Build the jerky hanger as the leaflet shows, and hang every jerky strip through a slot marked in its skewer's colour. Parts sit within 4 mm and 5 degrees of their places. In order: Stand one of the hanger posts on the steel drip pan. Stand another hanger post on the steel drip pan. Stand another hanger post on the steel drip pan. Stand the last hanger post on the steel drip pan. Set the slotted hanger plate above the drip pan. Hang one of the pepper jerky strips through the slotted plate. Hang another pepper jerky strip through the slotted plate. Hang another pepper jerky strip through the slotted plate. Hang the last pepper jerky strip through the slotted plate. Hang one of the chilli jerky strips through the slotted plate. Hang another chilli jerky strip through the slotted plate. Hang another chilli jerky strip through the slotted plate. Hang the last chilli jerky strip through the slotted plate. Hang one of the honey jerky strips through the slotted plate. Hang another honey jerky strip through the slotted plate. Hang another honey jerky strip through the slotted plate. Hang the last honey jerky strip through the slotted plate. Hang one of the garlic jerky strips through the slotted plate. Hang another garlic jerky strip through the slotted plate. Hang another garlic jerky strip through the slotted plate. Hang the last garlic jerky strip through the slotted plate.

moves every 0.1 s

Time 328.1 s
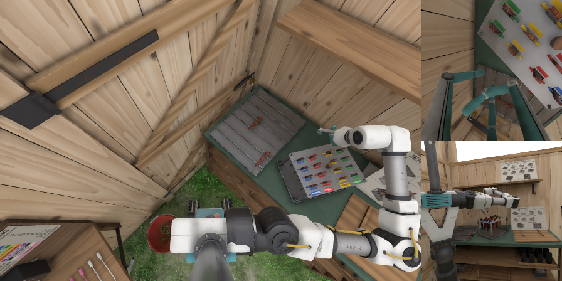C566 R639702348513589543412530463052t500474700i462478622m477513700e644666231

R447516544500515503500
R447519544501515503500
R448522542500514503500
R449524542501514503500
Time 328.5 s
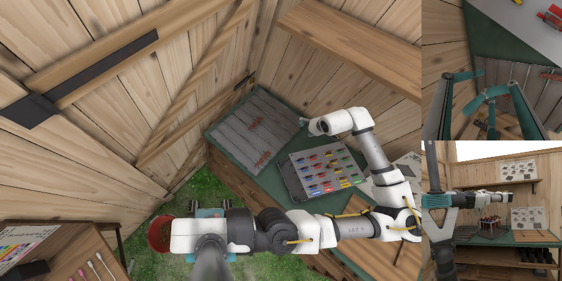C566 R623709362517590540406527479052t500474700i462478622m477513700e646655250

R449526541501514503500
R449527541501514502500
R449527541500514502500e480476568
R449527541500514502500
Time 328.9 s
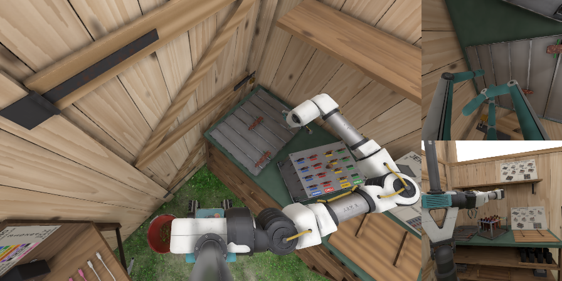C566 R606719376522591537403525495052t500474700i462478622m477513700e641647273

R450526541501515502500
R450527541501515502500
R451528540501514503500
R455531539501513503500
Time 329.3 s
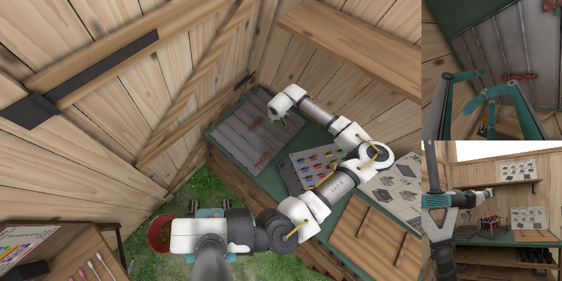C566 R591729389526591533403523512052t500474700i462478622m477513700e629642296

R460534536501513503500
R469537532501512502500
R477538527501511502500
R486535519501508501500e476516525
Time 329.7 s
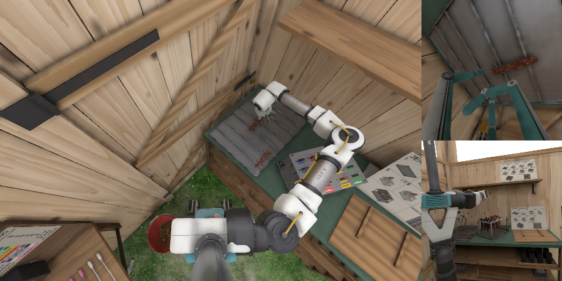C566 R582740399528592529405521524052t500474700i462478622m477513700e617646312

R494530513500506501500e484513516
R498520507500504501500
R500512503
R500505501501501500500
